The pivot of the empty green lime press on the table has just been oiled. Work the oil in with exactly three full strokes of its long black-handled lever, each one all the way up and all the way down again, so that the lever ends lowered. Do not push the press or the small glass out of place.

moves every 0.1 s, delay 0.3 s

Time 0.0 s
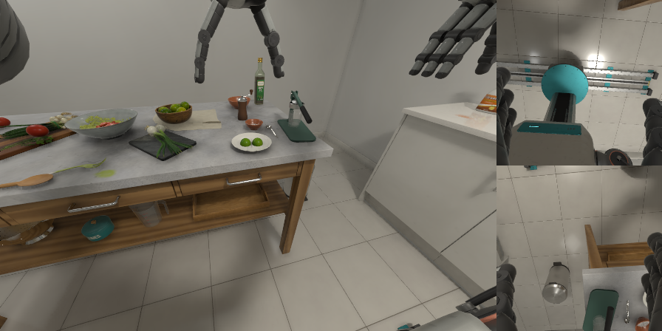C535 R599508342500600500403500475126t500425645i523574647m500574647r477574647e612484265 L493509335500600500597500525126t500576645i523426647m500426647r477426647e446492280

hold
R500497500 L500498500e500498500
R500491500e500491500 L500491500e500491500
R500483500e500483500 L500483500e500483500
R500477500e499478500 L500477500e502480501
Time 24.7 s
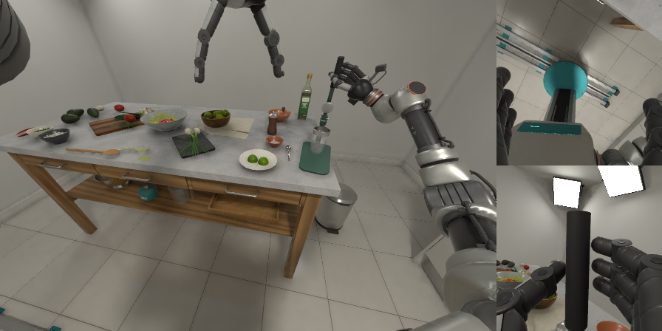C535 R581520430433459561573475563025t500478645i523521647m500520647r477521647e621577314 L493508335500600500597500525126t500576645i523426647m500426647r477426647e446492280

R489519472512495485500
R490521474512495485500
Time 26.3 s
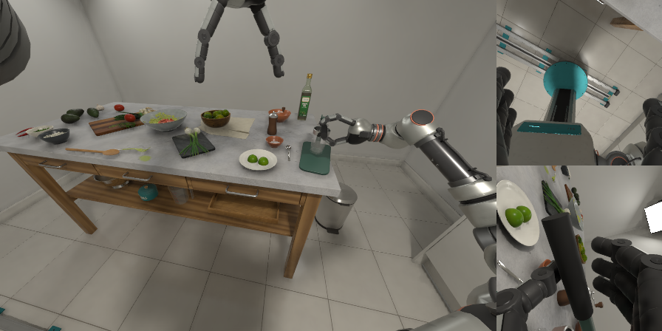C535 R566564394407508537500402520025t500478645i523521647m500520647r477521647e637584292 L493508335500600500597500525126t500576645i523426647m500426647r477426647e446492280

R501517502507503492500t500502499
Rt500501499
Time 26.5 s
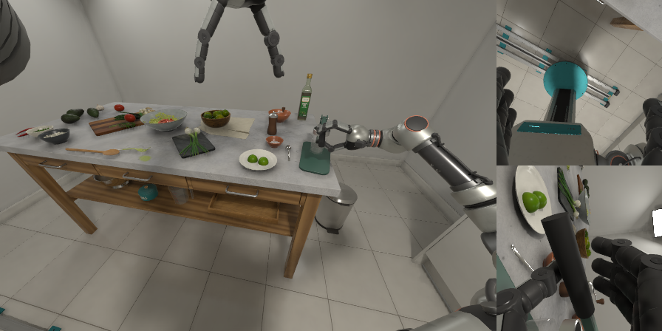C535 R566571394410514540489401510025t500478645i523521647m500520647r477521647e638583289 L493509335500600500597500525126t500576645i523426647m500426647r477426647e446492280

Rt500499500
hold
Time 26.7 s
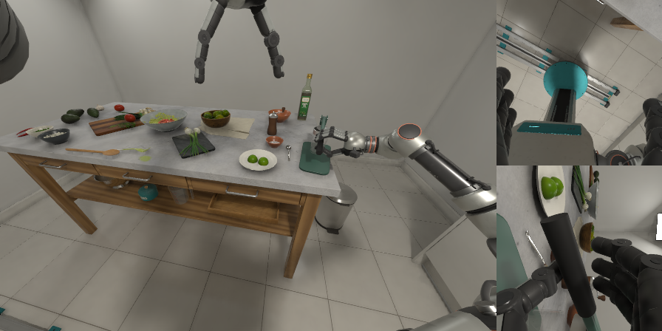C535 R567577395413519545479402501024t500479645i523521647m500520647r477521647e639583287 L493509335500600500597500525126t500576645i523426647m500426647r477426647e446492279

R501500500t500496501i500502500m500503500r500502500
R502500499t500490501i500508500m500508500r500508500
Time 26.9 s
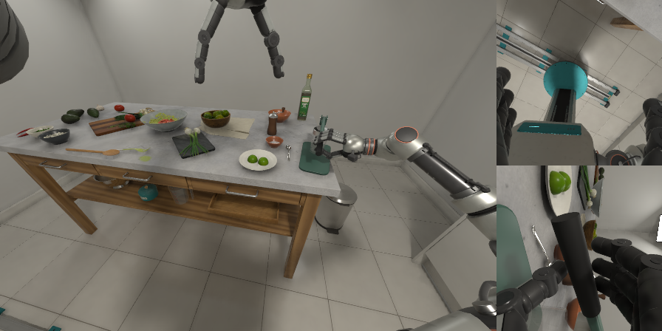C535 R567579395413520546477403499023t500480644i523521647m500520647r477521647e639583287 L493509335500600500597500525126t500576645i523426647m500426647r477426647e446492280

R504499498t500486501i500513500m500513500r500513500
R511498494t500482500i500517500m500517500r500517500
R519495490t500481500i500518500m500518500r500518500
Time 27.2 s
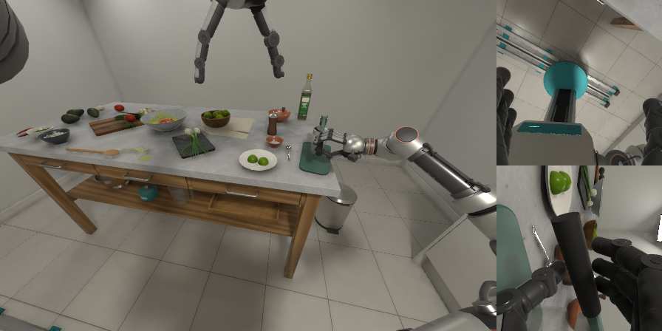C535 R567579395414520546477403500024t500479644i523521647m500520647r477521647e639583287 L493509335500600500597500525126t500576645i523426647m500426647r477426647e446492280

R529488485t500483500i500515500m500516500r500515500
R536482481
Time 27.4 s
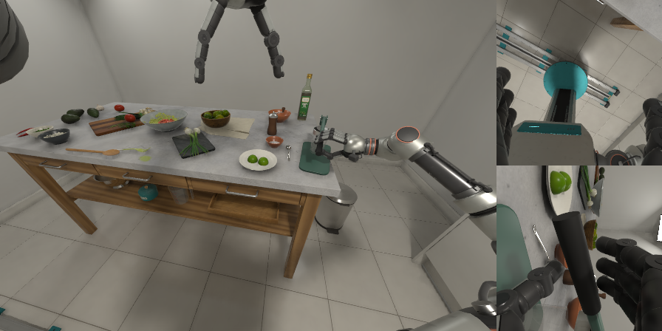C535 R568579394414520546477403500038t500472645i523527647m500527647r477527647e640583286 L493509335500600500597500525126t500576645i523426647m500426647r477426647e446492280

R538475479
R537470479
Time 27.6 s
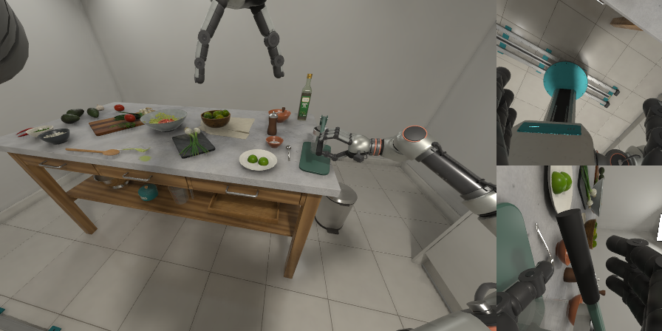C535 R570578393414520546477403500053t500465645i523535647m500535647r477535647e642580283 L493509335500600500597500525126t500576645i523426647m500426647r477426647e446492279

R533470482
R526473486
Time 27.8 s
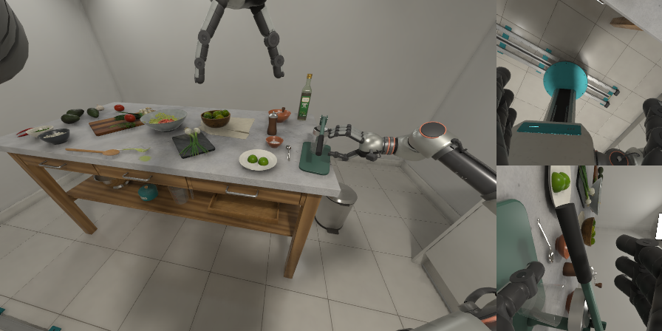C535 R577575389414520546477403500072t500455645i523544647m500545647r477544647e644577278 L493509335500600500597500525126t500576645i523426647m500426647r477426647e446492279

R514483492
hold
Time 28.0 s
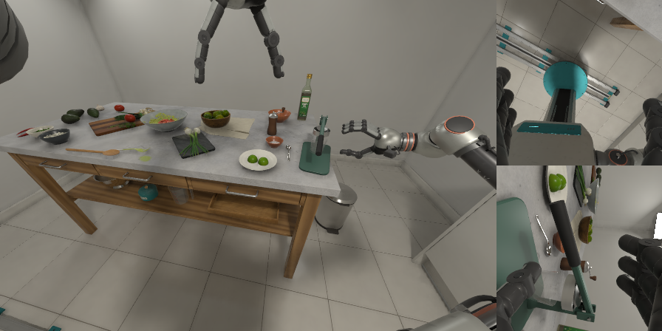C535 R588567384414520546477403500079t500451645i523547647m500548647r477547647e645578274 L493509335500600500597500525126t500576645i523426647m500426647r477426647e445492280

hold
hold
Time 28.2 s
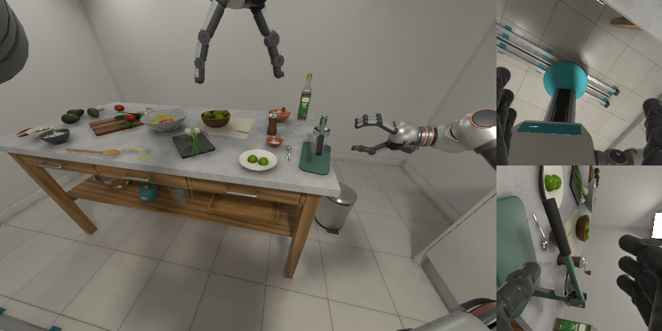C535 R594561380414520546477403500080t500451645i523547647m500548647r477547647e645579273 L493509335500600500597500525126t500576645i523426647m500426647r477426647e445492280

R501500500
hold
